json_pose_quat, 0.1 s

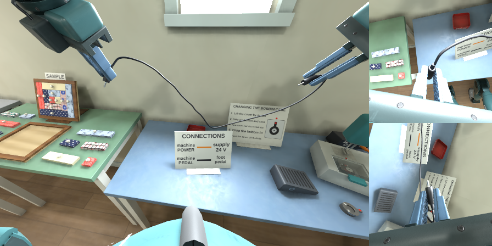R 426 -287 435, 42 31 -85, 74 42 52, 12. L 389 191 451, 48 1 -88, -41 -88 -23, 12. Base. Head 3 38. Camera 116 4 529, 79 4 -62, 5 -100 0
{"right": {"position": [0.426, -0.287, 0.435], "rotation": [0.112, 0.477, 0.836, 0.247], "gripper": 0.012}, "left": {"position": [0.389, 0.191, 0.451], "rotation": [0.062, -0.941, 0.234, -0.238], "gripper": 0.012}, "base": [0.000, 0.000, 0.000], "head": [0.050, 0.662]}

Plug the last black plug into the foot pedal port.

{"right": {"position": [0.426, -0.287, 0.436], "gripper": 0.000}, "left": {"position": [0.389, 0.192, 0.452], "gripper": 0.000}, "base": [-0.004, -0.031, -0.033]}
